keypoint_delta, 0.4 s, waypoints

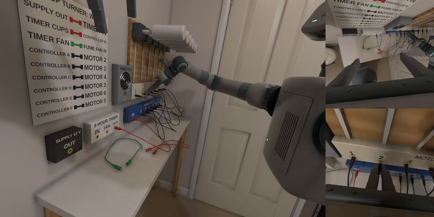R -79 147 905, -66 71 24, 34 0 94, 11. L -123 -111 415, 0 85 52, 29 -50 81, 128. Base. Camera 403, 3 25 97, 99 -10 0

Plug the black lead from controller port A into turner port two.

R481499507503500511495500490 L501499500501501499501501499 B500500500
